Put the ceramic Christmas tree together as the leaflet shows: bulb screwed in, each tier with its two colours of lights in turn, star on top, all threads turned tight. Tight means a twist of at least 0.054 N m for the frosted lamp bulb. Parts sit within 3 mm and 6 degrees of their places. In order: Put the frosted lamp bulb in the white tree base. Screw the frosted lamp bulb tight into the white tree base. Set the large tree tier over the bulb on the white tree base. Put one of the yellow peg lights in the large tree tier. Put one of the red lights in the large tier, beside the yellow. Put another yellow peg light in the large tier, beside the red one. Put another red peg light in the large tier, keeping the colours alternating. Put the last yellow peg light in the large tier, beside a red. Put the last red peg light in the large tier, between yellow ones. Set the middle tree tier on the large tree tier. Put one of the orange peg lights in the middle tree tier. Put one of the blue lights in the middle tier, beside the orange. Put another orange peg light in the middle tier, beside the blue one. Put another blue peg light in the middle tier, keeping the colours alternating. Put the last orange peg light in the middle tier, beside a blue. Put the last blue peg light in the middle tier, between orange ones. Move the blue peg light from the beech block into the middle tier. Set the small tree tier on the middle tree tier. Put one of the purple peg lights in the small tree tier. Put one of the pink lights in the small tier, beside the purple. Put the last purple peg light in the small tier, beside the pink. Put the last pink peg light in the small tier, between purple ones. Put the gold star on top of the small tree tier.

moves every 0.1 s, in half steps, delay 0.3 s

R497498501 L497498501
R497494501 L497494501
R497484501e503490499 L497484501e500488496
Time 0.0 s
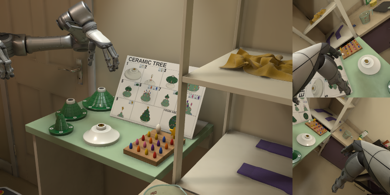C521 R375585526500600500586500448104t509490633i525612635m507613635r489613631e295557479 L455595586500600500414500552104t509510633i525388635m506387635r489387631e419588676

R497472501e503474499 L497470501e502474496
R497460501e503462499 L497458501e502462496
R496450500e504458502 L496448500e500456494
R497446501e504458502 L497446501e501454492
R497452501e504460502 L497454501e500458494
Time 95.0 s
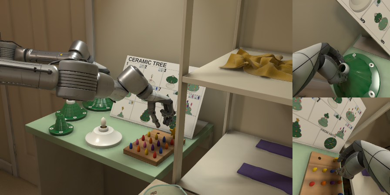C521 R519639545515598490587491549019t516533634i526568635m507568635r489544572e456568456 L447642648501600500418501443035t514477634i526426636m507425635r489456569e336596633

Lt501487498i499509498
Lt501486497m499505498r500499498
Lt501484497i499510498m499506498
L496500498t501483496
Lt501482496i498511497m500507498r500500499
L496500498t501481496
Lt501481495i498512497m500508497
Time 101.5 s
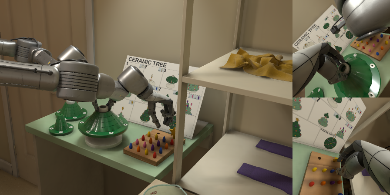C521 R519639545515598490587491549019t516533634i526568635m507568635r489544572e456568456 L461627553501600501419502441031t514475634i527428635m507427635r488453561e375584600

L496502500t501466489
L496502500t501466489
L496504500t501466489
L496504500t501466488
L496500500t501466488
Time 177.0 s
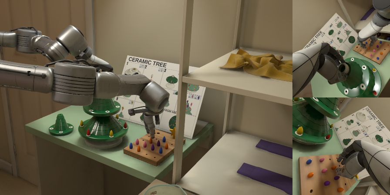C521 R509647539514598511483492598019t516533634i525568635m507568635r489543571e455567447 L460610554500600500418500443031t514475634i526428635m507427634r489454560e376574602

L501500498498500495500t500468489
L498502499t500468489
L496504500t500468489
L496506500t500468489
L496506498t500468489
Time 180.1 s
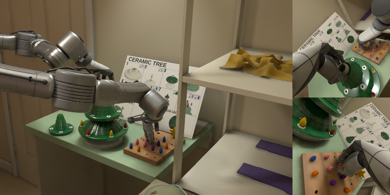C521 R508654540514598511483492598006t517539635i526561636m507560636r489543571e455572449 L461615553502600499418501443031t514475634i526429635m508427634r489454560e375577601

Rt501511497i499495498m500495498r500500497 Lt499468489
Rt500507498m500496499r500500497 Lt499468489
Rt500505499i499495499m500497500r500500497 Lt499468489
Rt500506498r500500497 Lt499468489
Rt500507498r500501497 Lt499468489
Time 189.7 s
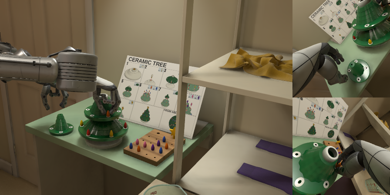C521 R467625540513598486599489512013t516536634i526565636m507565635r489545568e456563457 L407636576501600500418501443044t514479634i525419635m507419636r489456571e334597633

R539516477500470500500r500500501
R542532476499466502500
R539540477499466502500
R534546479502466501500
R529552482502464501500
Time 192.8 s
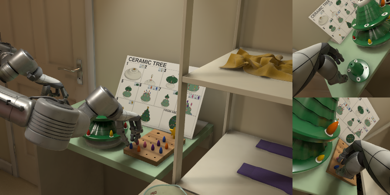C521 R489651529518598496565491576019t516533634i525568636m507568635r489544571e447584425 L407636576501600500418501443044t514479634i525419635m507419636r489456571e334597633

hold
Rt500501500i500497500m500498500
Rt501505500i500494500m500495500
Ri500494500m500495500
Rt500499500i500494500m500495500
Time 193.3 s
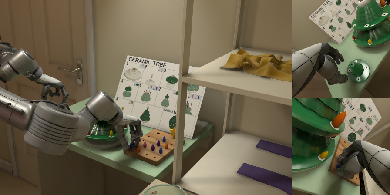C521 R489654529518598496565491576019t516533634i525568636m507568635r489544571e447587426 L407636576501600500418501443044t514479634i525419635m507419635r489456571e334597633

Rt500497500i500494500m500495500
Ri500494500m500495500
Ri500495499m500494500
Rt500503500i500497499m500499499
Rt501507498i499497498m500498498r500500498
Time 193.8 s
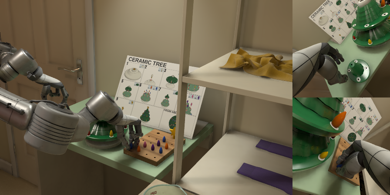C521 R489654529518598496565491576009t516534634i526559636m507560636r489544571e447587426 L407636576501600500418501443044t514479634i525419635m507419636r489456571e334597633

Rt501511497i499496498m500497497r500500497
Rt500508498r500500497
Rt500505499i499496499m500497499r500500497
Rt500505499r500500497
Rt500505499r500500497
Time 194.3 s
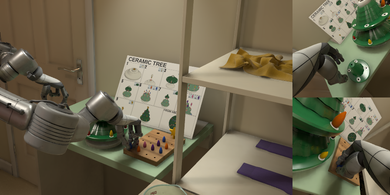C521 R489654529518598496565491576005t516536634i526556635m507558635r489544569e447587426 L407636576501600500418501443044t514479634i525419635m507419635r489456571e334597633

Rt500506499r500500497
hold
R497490501t500506499r500501498
R497482501
R498472499
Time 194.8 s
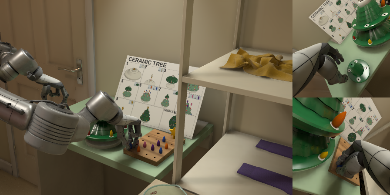C521 R489654529518598496565491576005t516535634i526555635m507558635r489544564e447587426 L407636576501600500418501443044t514479634i525419635m507419635r489456571e334597633

R498460499
R497442503
R493428506
R488418514498494499500t500506498m499498499r500501500e513450510
R479414530498486499500e516446519
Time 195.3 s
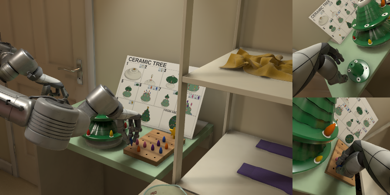C521 R489649529518598497565491576005t516535635i526555635m507558635r489545563e447583425 L407636576501600500418501443044t514479634i525419635m507419636r489456571e334597633

R470416546500480500500t500507498r500501499e517452528
R461424560499476502500t500505498m500498499
R456446573499474502500t500505499
R452472576500474500500t500506498m500497499
R464496557500482500500t499505499m500498499
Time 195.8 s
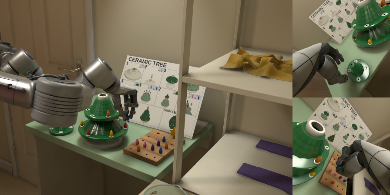C521 R485627535519598498557491581004t516536634i526555635m506558635r489546563e450571427 L407636576501600500418501443044t514479634i525419635m507419635r489456571e334597633

R478508532500490500500t500506498i499496499m500497499
R488506513t499506499
Rt499506499
R499498497502500501500t499506499
R498498499t499507498
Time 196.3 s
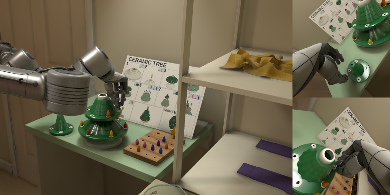C521 R476622552519598501541492591004t516536634i526555636m507558635r489546562e454569439 L407636576501600500418501443044t514479634i525419635m507419635r489456571e334597633

Rt499507498
R497500501497500503500t499507498
R499498502494500509500t499506498
R502496505490500513500t499506498
R501496507486500518500t499506498
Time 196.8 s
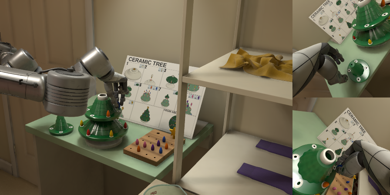C521 R476622552518598501540492591004t516536634i526555636m507558635r489546562e454570439 L407636576501600500418501443044t514479634i525419635m507419635r489456571e334597633

R500496506488500514500t499507498
R498496504492500510500t499508498
Rt499507498
Rt499506498m500498499
R498496499t499506498
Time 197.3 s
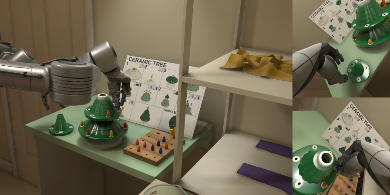C521 R476622553505600492541506591004t516536634i526555636m507558635r489546562e455565444 L407636576501600500418501443044t514479634i525419635m507419635r489456571e334597633

Rt499506498
R497498501t499506498
R497500501t498506498
R497500501t498506498
R497502501t498506498
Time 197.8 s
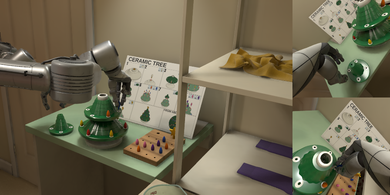C521 R476622553504599491541507591004t516536634i526555636m507558635r489546562e455564445 L407636576501600500418501443044t514479634i525419635m507419635r489456571e334597633

R497506501t498506498e500498504
R496508498t498506499
R498506499t498506499
R498506499t498506499
R496506498t498507498
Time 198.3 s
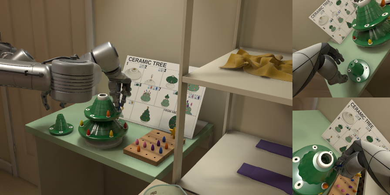C521 R476623553504600491541507591004t516536634i526555636m507558635r489546562e455564446 L407636576501600500418501443044t514479634i525419635m507419635r489456571e334597633

R496506498t498507498
R497506501t498506498
Rt498506498
Rt498506498
Rt498506498
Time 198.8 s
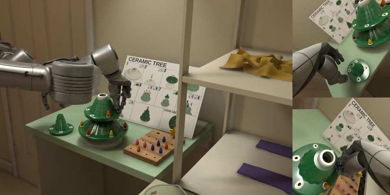C521 R476625553504599491541507591004t516536634i526555636m507558635r489546562e455565446 L407636576501600500418501443044t514479634i525419635m507419635r489456571e334597633

Rt498506498
Rt498505499i499497499
Rt499502500i500499500m500499500
Rt500499500i500501500m500501500
hold
Rt500499500i500501500m500501500
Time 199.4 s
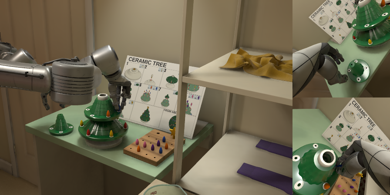C521 R476626553504599491541507591004t516536634i526555636m507558635r489546562e455566446 L407636576501600500418501443044t514479634i525419635m507419635r489456571e334597633

Rt500499500i500502500m500501500
Rt500497500i500503500m500503500
hold
Rt500499500i500504500m500505500r500499503
Rt500501500i500507500r500499505
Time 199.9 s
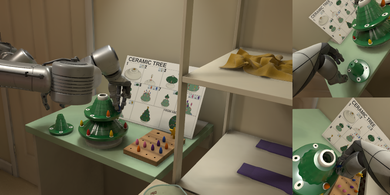C521 R476626553504599491541507591008t516534634i526556636m507559636r489546562e455566446 L407636576501600500418501443044t514479634i525419635m507419635r489456571e334597633

R496494498t500502500r500498507
R496478498t500503500r500499505
R499462497t500501500i500503500m500502500r500499504
R509460484501502498500t500499500i500503500m500503500
R519470464502504496500t500499500
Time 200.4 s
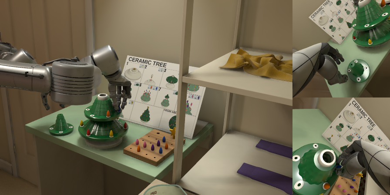C521 R476625553504599491541507591016t516533634i526564636m507565636r489544567e455565446 L407636576501600500418501443044t514479634i525419635m507419635r489456571e334597633

R533494446504504495500
R543520431505506493500
R544542427506508491500
R540554434506506490500
R537562441506506490500
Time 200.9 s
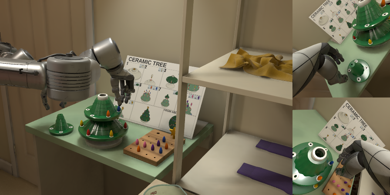C521 R481618546506600492543504590019t516533634i526568636m507568636r489543571e454561439 L407636576501600500418501443044t514479634i525419635m507419635r489456571e334597633

R533568446506508491500
R528570453506506491500e485538472
R523566460506504491500
R512550475
R502536490501502498500
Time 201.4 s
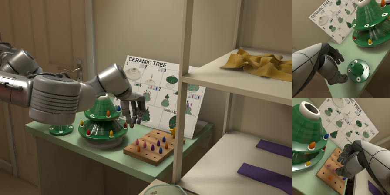C521 R493634529514599497549496587019t516533634i526568636m507568636r489543571e449570424 L407636576501600500418501443044t514479634i525419635m507419635r489456571e334597633

R498516499
hold
hold
hold
R497512503
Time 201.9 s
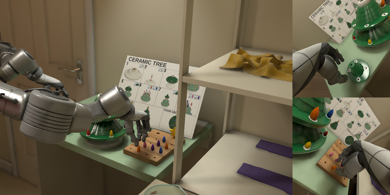C521 R497647523517598499551492586019t516533634i526568636m507568636r489543571e447577420 L407636576501600500418501443044t514479634i525419635m507419635r489456571e334597633

R496528505
R497534503
R496530500
R496516500
hold
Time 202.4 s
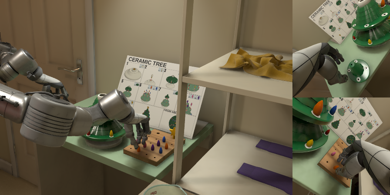C521 R497651524518598499551492586019t516533634i526568636m507568636r489543571e447579421 L407636576501600500418501443044t514479634i525419635m507419635r489456571e334597633

hold
Rt500502500i500497500m500498500
Rt501505500i500494500m500494500
Rt501505500
Rt501505500i500494500m500494500
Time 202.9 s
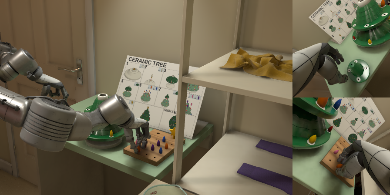C521 R496654524518598499551492586019t516533634i526568636m507568636r489543571e446582422 L407636576501600500418501443044t514479634i525419635m507419635r489456571e334597633

Rt501504500i500494500m500494500
Rt500502500i500494500m500494500
Rt500503499i499498499m500498499
Rt501508497i499498498m500498497r500500498
Rt501512496i498497498m500497497r500500497
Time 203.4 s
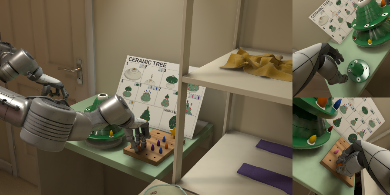C521 R496654524518598499551492586006t516538635i526559636m507560636r489543571e446582422 L407636576501600500418501443044t514479634i525419635m507419635r489456571e334597633

Rt501510497r500500497
Rt501509497i499495498m499495498r500500497
Rt501509497i499494498r500500497
Rt501509497r500500497
Rt500509497r500501497
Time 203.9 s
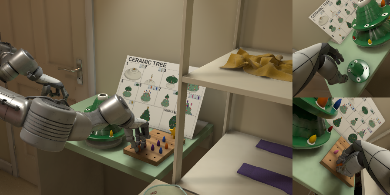C521 R496654524518598499551492586004t517540634i526560636m507560635r489543568e446582421 L407636576501600500418501443044t514479634i525419635m507419635r489456571e334597633

Rt500509498r500501497
Rt500506499i499496499m501498500r500501497
R497498501t500506499r500501498
Rt500506498m500497499r500501499
Rt500506498r500501500
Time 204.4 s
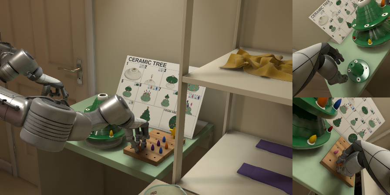C521 R496654524518598499551492586003t517540634i526559636m506559635r489544563e446582422 L407636576501600500418501443044t514479634i525419635m507419635r489456571e334597633

Rt500507498
Rt500507498r500500501
R497494501t500507498
R497488501t500507498
R496476500t500507498
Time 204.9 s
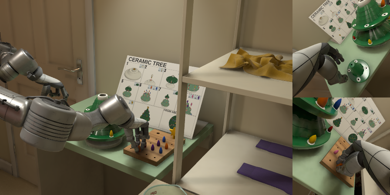C521 R496654524518598499551492586004t517539634i526559636m506559636r489546562e446582422 L407636576501600500418501443044t514479634i525419635m507419635r489456571e334597633

R496464500t500507498
R497452503t500507498
R497440512500498500500t500507498
R497438523500488500500t500507498
R495446535500476500500t500507498
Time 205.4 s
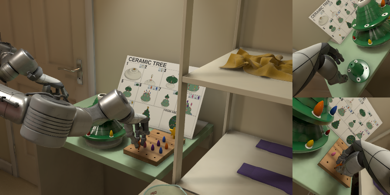C521 R496648524518598499551492586004t517539634i526559636m506559636r489545562e447580421 L407636576501600500418501443044t514479634i525419635m507419635r489456571e334597633

R494454547500468500500t500507498
R493460553500464500500t500508497e522454548
R493460555500462500500t500509497r500501499
R493460555500464500500t500509497i499495498m500496498
R489462554500464500500t499509497r500501498
